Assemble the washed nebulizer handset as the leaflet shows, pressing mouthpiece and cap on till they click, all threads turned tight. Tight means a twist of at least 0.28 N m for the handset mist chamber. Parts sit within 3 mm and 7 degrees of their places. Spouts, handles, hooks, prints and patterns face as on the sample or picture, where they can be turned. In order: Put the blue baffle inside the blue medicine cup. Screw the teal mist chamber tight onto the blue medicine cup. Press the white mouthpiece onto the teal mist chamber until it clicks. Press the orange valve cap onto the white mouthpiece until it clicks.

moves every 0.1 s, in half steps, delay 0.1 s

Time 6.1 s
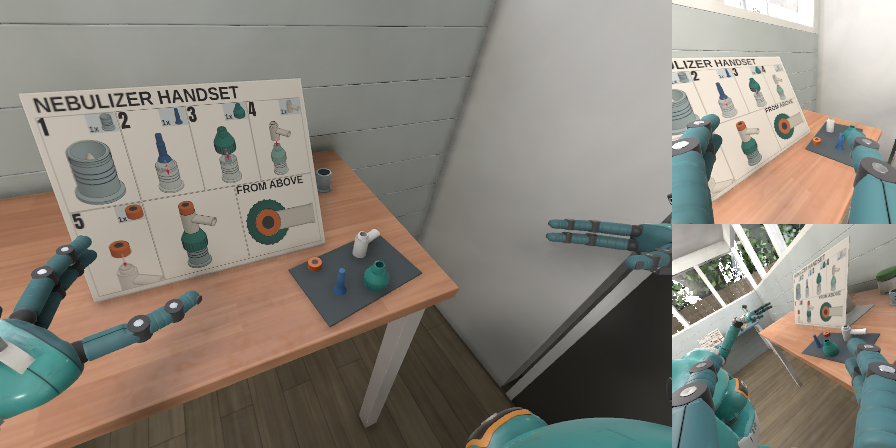C540 R600575332400506502504543590126t500425646i512574647m488574647e673640304 L447575309535506593593512464126t500575645i512426647m488426647e444610192

hold
R501492498e517484488 L501490498e501514512
R502474496502500501500e542454469 L500472496502500501500e501526530
R501454494504500502500e551428460 L501454494504500502500e500520540
R501446494e543420463 L502446496e500504540
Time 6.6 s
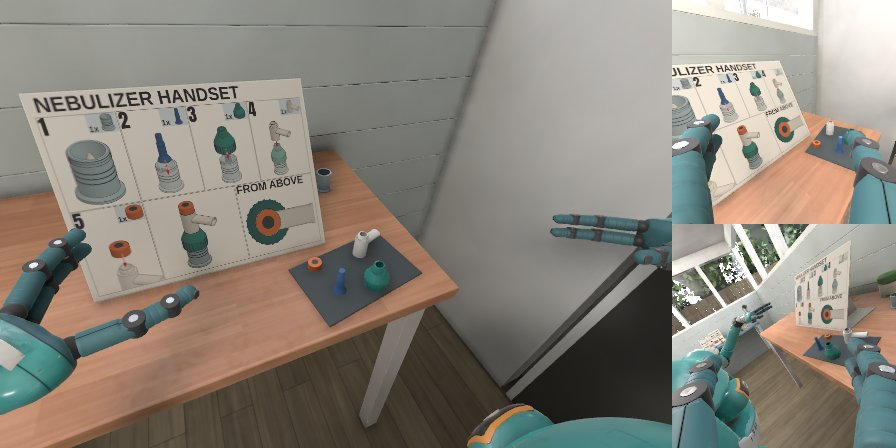C540 R600570331400506502504542591126t500425646i512574647m488574647e677635301 L447570308535505594593513465126t500575645i512426647m488426647e443613195

R502450496502500501500e534422468 L501448498500500500500e499490538
R502460501500500500500e526432470 L499460502e501486530
R499478506496500498500e517446470 L499480506496500498500e505488522
R497498510495502497500e512464472 L497500510495500497500e507496517
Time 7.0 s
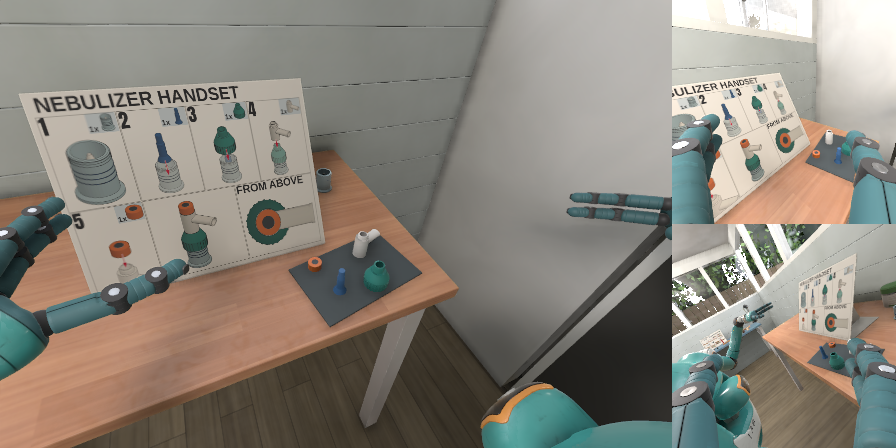C540 R601560330400505501503541591126t500425646i512574647m488574647e685618294 L447560308535504594593513465126t500575645i512426647m488426647e443612203

R498510508e508486484 L498510508e505502509
Re504498496 Le501502503
R500498500500500500500 L500500500
hold
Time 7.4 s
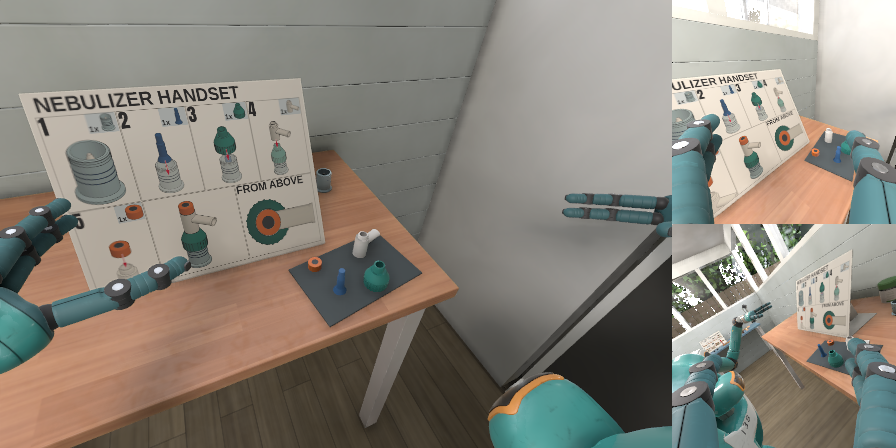C540 R600561332400506502504543590126t500425646i512574647m488574647e687614290 L447561309535506593593511464126t500575645i512426647m488426647e444612206

hold
E487508
E462524
E428545
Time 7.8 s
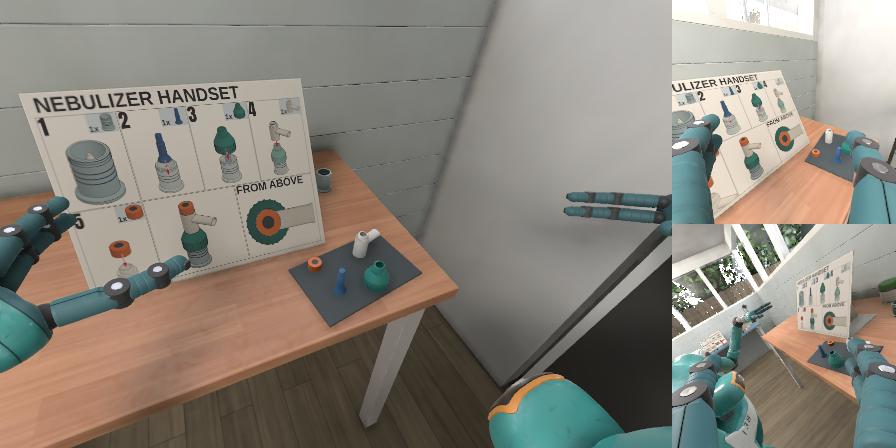C540 R600560332400506502504543590126t500425646i512574647m488574647e687613291 L447561309535506593593511464126t500575645i512426647m488426647e444612206

R500500500 E396566
E373580
E363586
E367583
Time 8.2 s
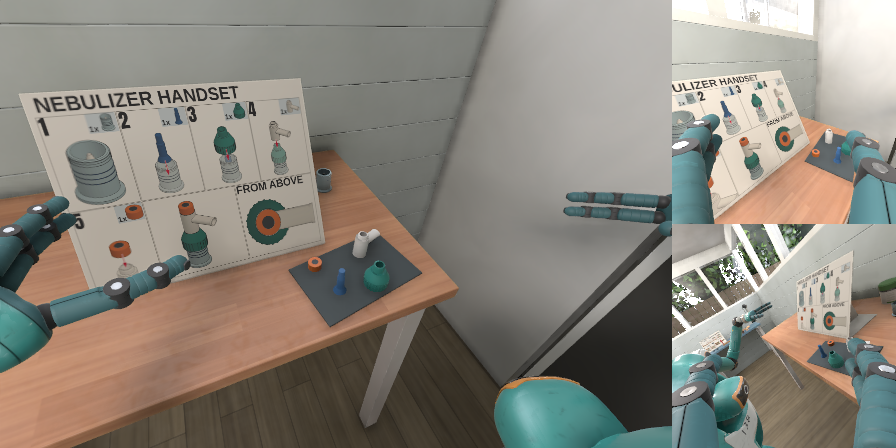C540 R600561332400506502504543590126t500425646i512574647m488574647e687613291 L447561309535506593593511464126t500575645i512426647m488426647e444612206

E385572
E416553
E452531
hold
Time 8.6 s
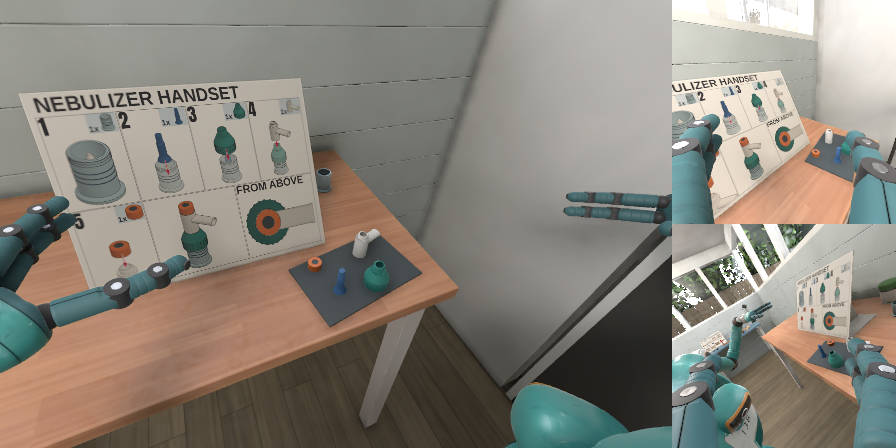C540 R600560332400506502504543590126t500425646i512574647m488574647e687613291 L447561309535506593593511464126t500575645i512426647m488426647e444612206

hold
hold
hold
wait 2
R488504507506500494500t500506500i500494500m500494500 L519504505491504484500t500494500i500506500m500506500
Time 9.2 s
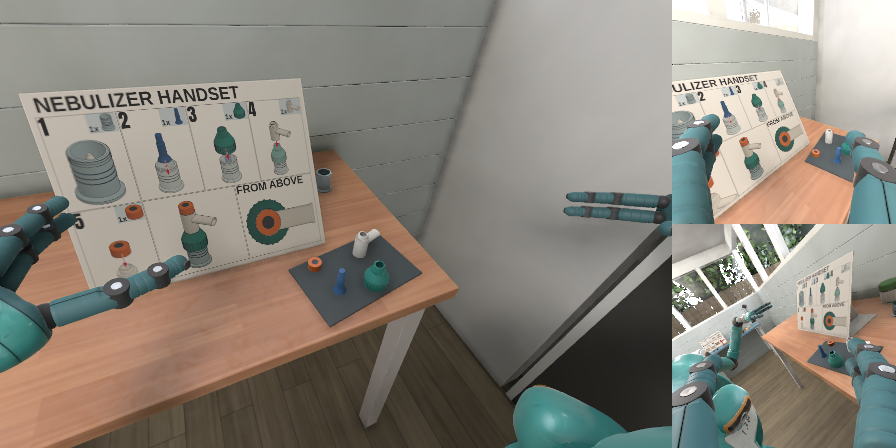C540 R600560332400506502504543590126t500425646i512574647m488574647e687613291 L447561309535506593593511464126t500575645i512426647m488426647e444612206

R471510517511498487500t500512500i500488500m500488500 L544508511480508466500t500488500i500512500m500512500
R455516529517496478500i500489500m500489500 L567510519468512447500t500488500i500512500m500512500
R444520535520496472500t500510499i500490499m500490499 L584514525457514430500t500490500i500511500m500511500
R441522537522496471500t500507500i500489500m500489500 L596516529449516421500t500493500i500511500m500511500
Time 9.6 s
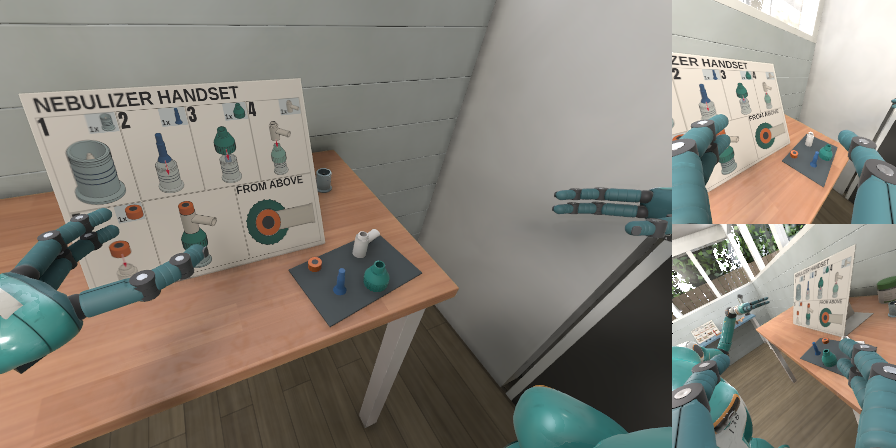C540 R594563335401515501506535593111t500435646i512563647m488563647e687608297 L455562311542510590590484460111t500565646i512437647m488437647e442608205

R444520535521494473500t500506500i500489500m500489500 L603518530445516419500t500495500i500511500m500511500
R458516527516494479500t500506500i500488500m500488500 L606518530441516419500t500495500i500511500m500511500
R472510519511498484500t500506500i500489500m500489500 L606520530436514419500t500494500i500511500m500511500e472446528
R486504508t500507500i500496500m500496500 L606518530434514423500t500493500i500504500m500504500e472444540
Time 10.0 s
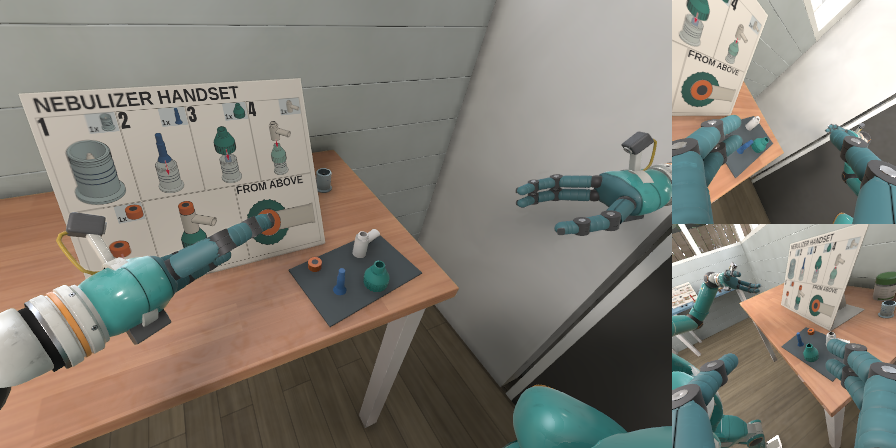C540 R583567343406534500508520598091t500443646i512551647m488551647e683597310 L478566318560515578556423471091t500557646i512449647m488449647e437599209

R497500502502500499500t500508500i500496500m500496500 L605518529433516426500t500492500i500504500m500504500e477454555
Rt500509500 L598518528436516431500t500491500i500502500m500502500e484468563
Rt500505500i500493499m500493499 L587516525441514440500t500495500i500507500m500507500e489482564
Rt500499500i500499500m500499500 L567512519453510456500t500500499i500502500m500502500e496494556
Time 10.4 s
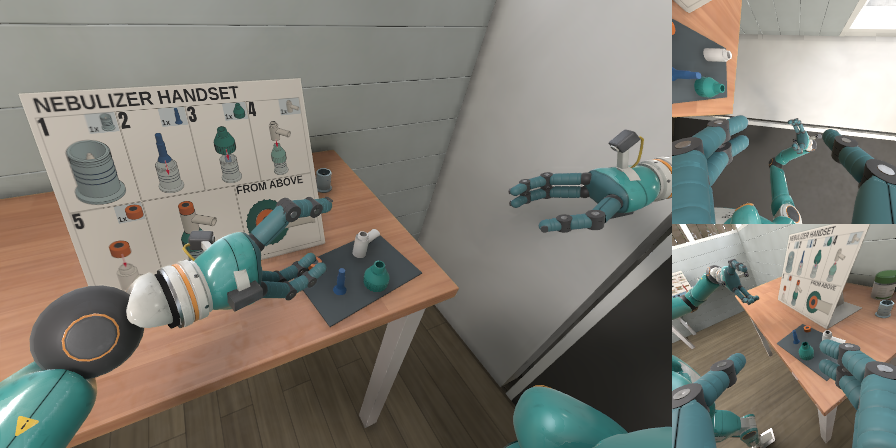C540 R581568344407537501508517598076t500452646i512545647m488545647e682595312 L501571323577512563504401514076t500548646i512455647m488455647e432589220

Rt500498500i500499500m500499500 L547510512467508471500t500498500e499502542
Rt500512499i500492500m500492500 L524500505485504486500t500493499i500505499m500505499e501500521
Rt500503500i500501500m500501500 L506502503495502496500t500481498i500514498m500514498e500498507
Lt500499500i500498500m500498500
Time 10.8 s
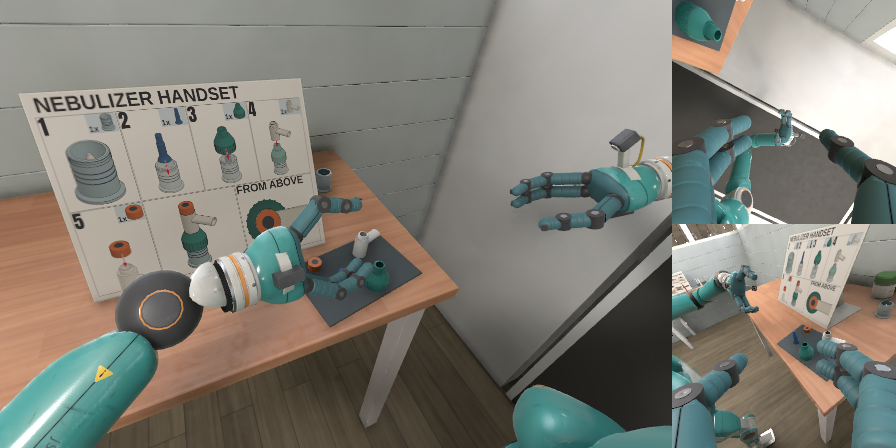C540 R581568344407537501508517598070t500454646i512541647m488541647e682595312 L512573326583508556483410540069t500545646i512458647m488458647e431588229

Rt500496500 Lt500505500
hold
hold
B500498502
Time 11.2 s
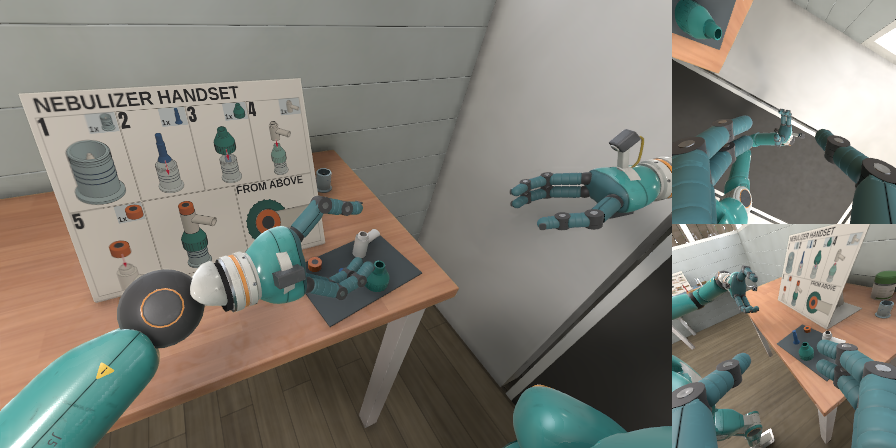C540 R581568344407537501508517598070t500456646i512542647m488542647e682595312 L512573326583508555483410540068t500543645i512458647m488458647e431588229

B501496505
B501493509
B502489513
B502486517
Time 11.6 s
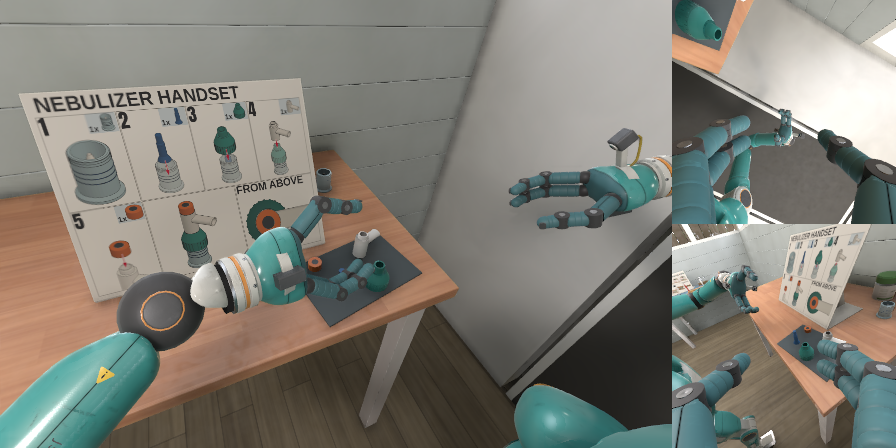C540 R581568345407537500507517598070t500456646i512543647m488543647e683595314 L512573326582508557482410539070t500544645i512457647m488457647e433588228

B503484520
B503481523
L500500500 B504479526
B504477529
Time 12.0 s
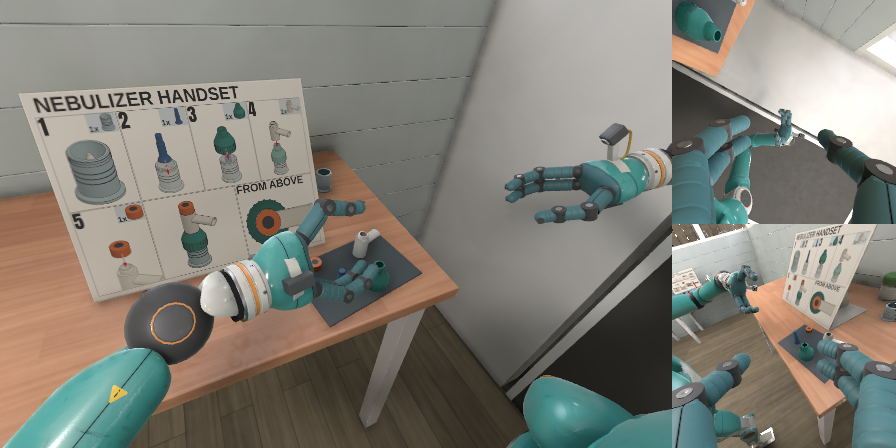C540 R581568348407537494501517599070t500456646i512543647m488543647e685595324 L513573326579508561480410538070t500544645i512457647m488457647e440588223

B504474532
B505472534
B506470537
B506468539
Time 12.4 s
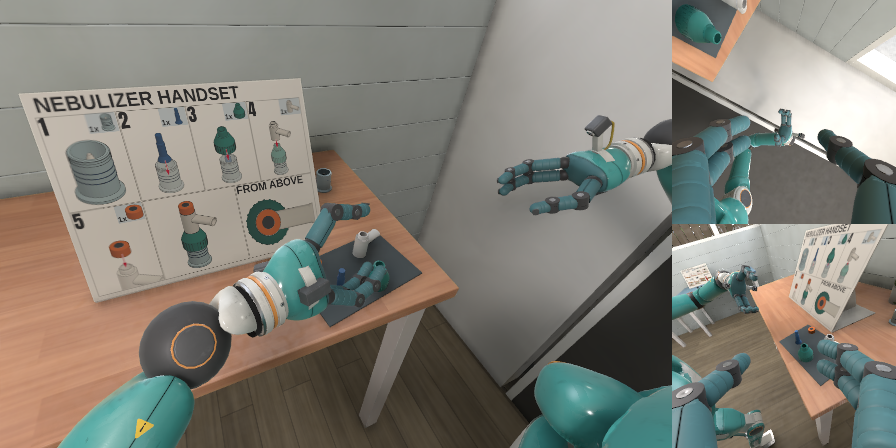C540 R581568354408537485491517598070t500456646i512543647m488543647e686595340 L515573325572508569476410536070t500544645i512457647m488457647e453588215

B506466541
B506465543
B507464545
B507463546
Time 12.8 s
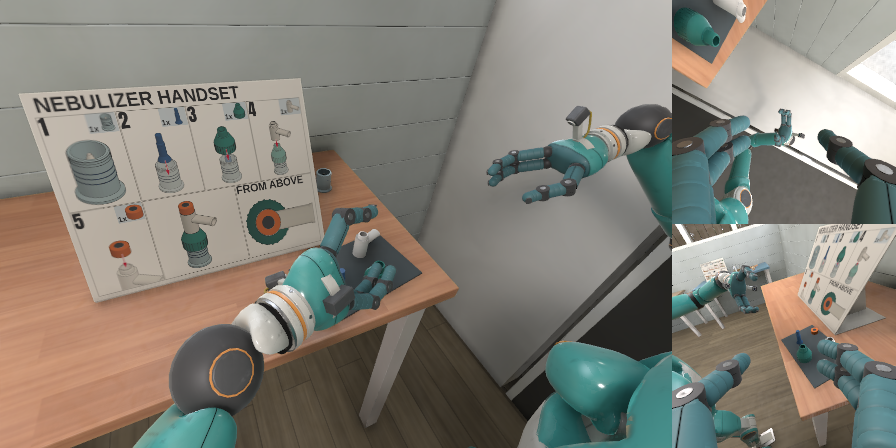C540 R580568361411537474479517596070t500456646i512543647m488543647e686595360 L519573324563508577472410533070t500544645i512457647m488457647e470588208

B507462546
B508462547
B508461548
B508461548
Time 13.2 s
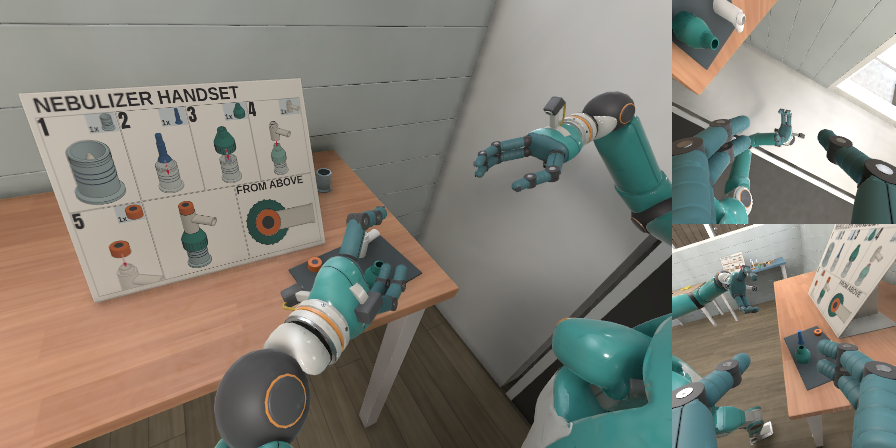C540 R577568369416537462466517592070t500456646i512543647m488543647e682595383 L522573324552508585467410529070t500544645i512457647m488457647e490588202

B507461548
B507461548
B507462547
B507463546
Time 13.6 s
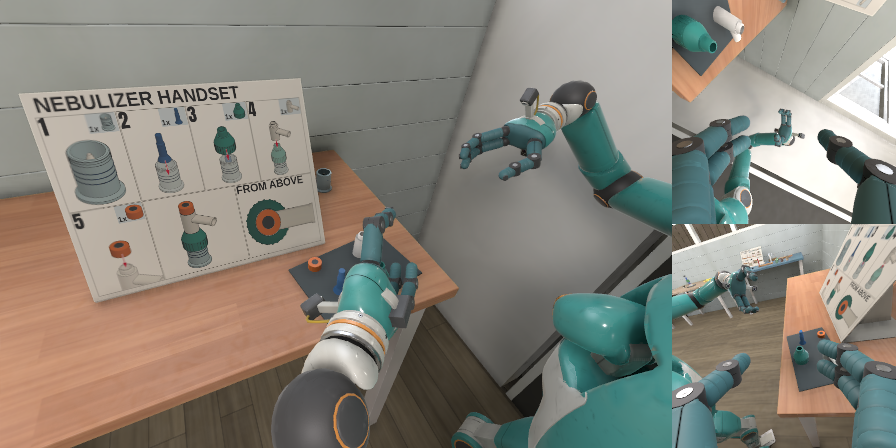C540 R573568377422537450452517586070t500456646i512543647m488543647e675595407 L526573324538508592464410523070t500544645i512457647m488457647e512588199

B507464545
B507465544
B507466542
B506467540
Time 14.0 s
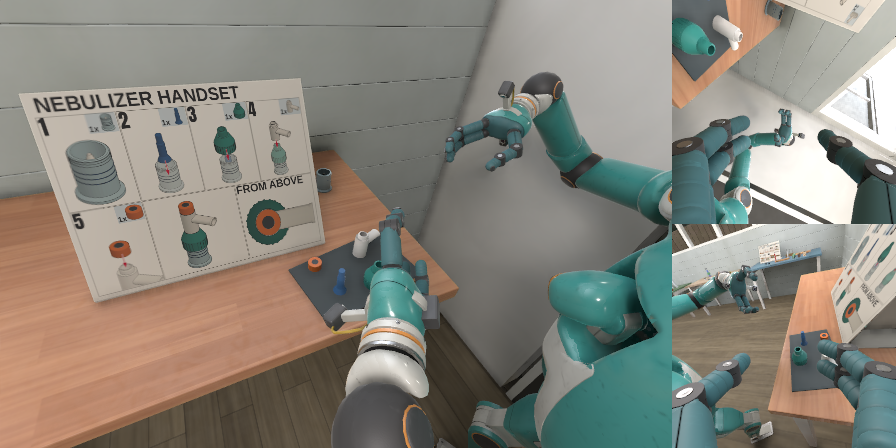C540 R569568384430537439441517579070t500456646i512543647m488543647e666595427 L529573325525508596461410518070t500544645i512457647m488457647e533588198

B505469537
B505471535
B505474533
B505476530
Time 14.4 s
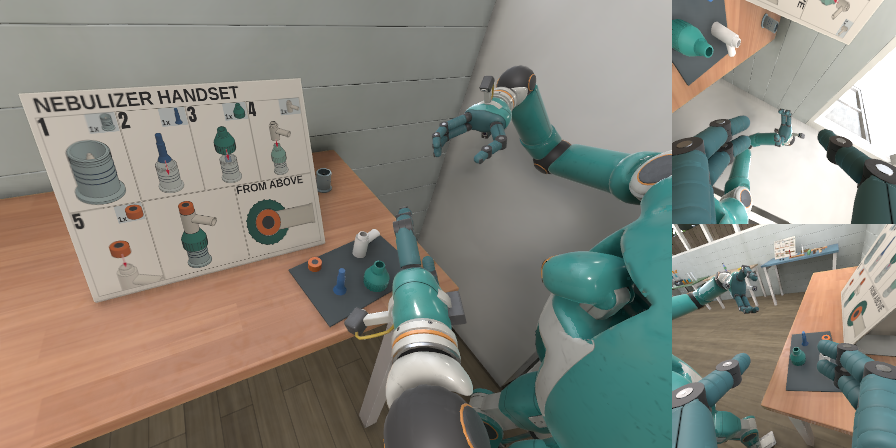C540 R565568389437537432432517571070t500456646i512543647m488543647e656595443 L532573326514508599459410514070t500544645i512457647m488457647e550588201

B504478527
B503481524
B502483520
B502486517
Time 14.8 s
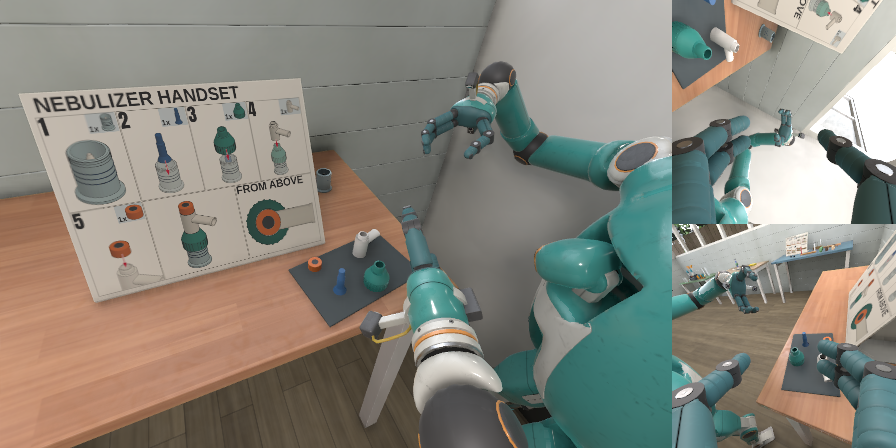C540 R561568392443537426426517565070t500456646i512543647m488543647e647595454 L533573327506508599458410510070t500544645i512457647m488457647e563588204

B502489514
B502492510
B501495506
hold
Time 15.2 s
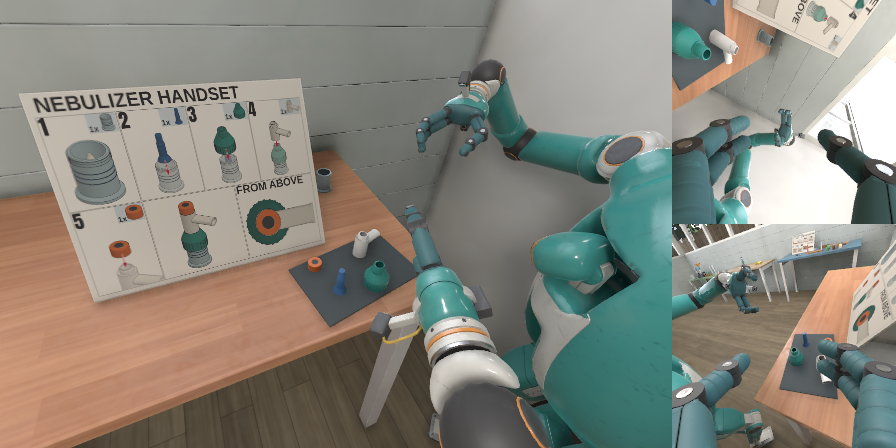C540 R559568394447537424424517562070t500456646i512543647m488543647e642595460 L534573327501508600457410508070t500544645i512457647m488457647e569588206

R501500498 B500497504
B500492510
B501486519
B502481527
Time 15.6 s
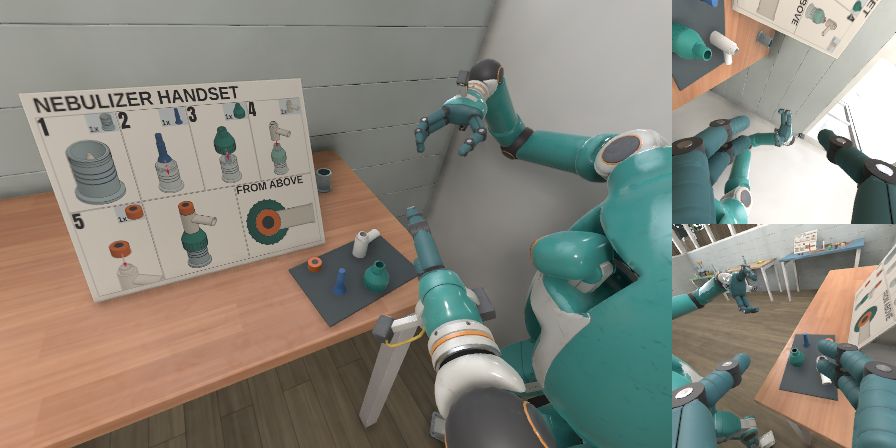C540 R558568394448537423423517561070t500456646i512543647m488543647e640595462 L534573326500508600457410507070t500544645i512457647m488457647e571588206

B503476533
B503472539
B503468544
B503466547
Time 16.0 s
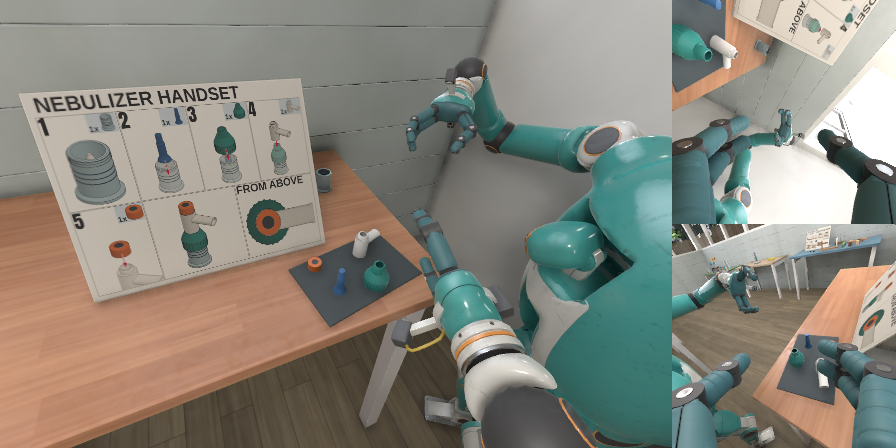C540 R554568396456537419417517553070t500456646i512543647m488543647e629595471 L537573326490508599457410503070t500544645i512457647m488457647e585588210

B504465549
B504465549
B504467547
B503469544
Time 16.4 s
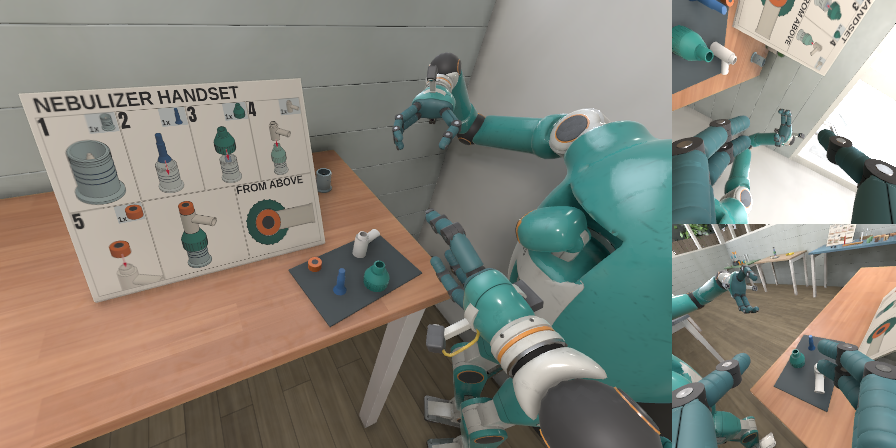C540 R548568398468537413410517540070t500456646i512543647m488543647e611595483 L541573327475508597457410497070t500544645i512457647m488457647e606588219

B503472540
B503475534
B502480528
B501486520
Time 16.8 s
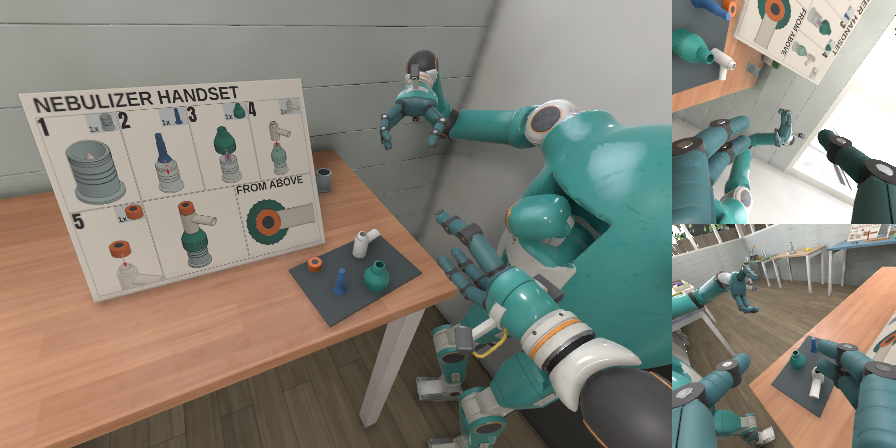C540 R543568399478537410406517530070t500456646i512543647m488543647e594595491 L544573327465508593457410492070t500544645i512457647m488457647e622588228

B500492512
hold
hold
hold
